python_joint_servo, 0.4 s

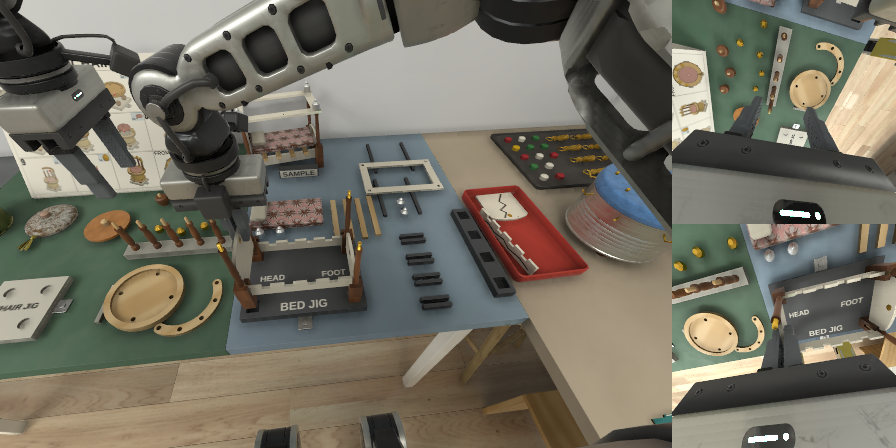R joints 115 -10 -117 80 -58 67 78, 391 106 130, 0 0 -100, -1 -100 0, 4. L joints 111 54 -101 98 -77 94 -47, 451 266 207, 0 0 -100, -100 1 0, 59. Torso joints 373. Base. Head -6 49. Camera 118 -9 444, 66 -7 -75, -11 -99 0
right.servo_j([2.011, -0.176, -2.035, 1.403, -1.009, 1.163, 1.363])
right.gripper.move(0.004)
left.servo_j([1.936, 0.937, -1.767, 1.716, -1.344, 1.641, -0.814])
left.gripper.move(0.059)
torso.move(0.373)
base.move(0.000, 0.000, 0.000)
head.move(-0.112, 0.851)

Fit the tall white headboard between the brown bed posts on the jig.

right.servo_j([1.999, -0.177, -2.046, 1.406, -1.019, 1.149, 1.367])
right.gripper.move(0.000)
